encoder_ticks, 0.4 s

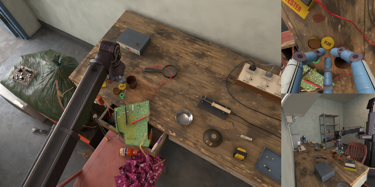R joints -57 256 256 0 -90 57, 567 799 77, 0 0 -100, 100 0 0, 13, tips 0 -15 147, 13 7 146, -13 7 147. Torso joints 623. Camera 631 169 1059, 2 47 -88, 97 -22 -10
1398,256,256,2047,1022,2696,13,0,-15,147,13,7,146,-13,7,147,623

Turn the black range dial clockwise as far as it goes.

1398,256,256,2047,1022,2696,14,0,-15,147,13,8,146,-13,7,147,597
